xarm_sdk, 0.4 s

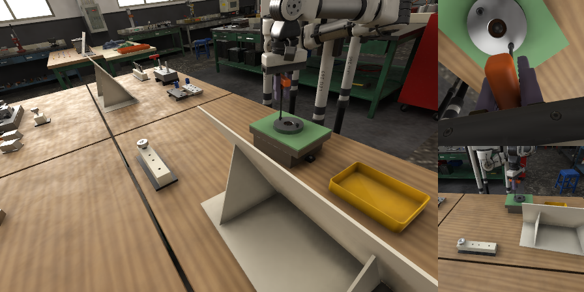R 523 220 178, 0 1 -100, 83 -55 0, 17. Base. Camera 1045 574 429, -49 -66 -56, -75 65 -11
arm.set_servo_cartesian([523.4, 220.1, 178.0, -179.9, -0.3, 56.4])
arm.set_gripper_position(132)
base.move(0.0, 0.0, 0.0)

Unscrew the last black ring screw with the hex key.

arm.set_servo_cartesian([524.0, 219.3, 178.0, -179.8, 0.2, 3.3])
arm.set_gripper_position(4)
base.move(-0.1, 0.1, 0.0)
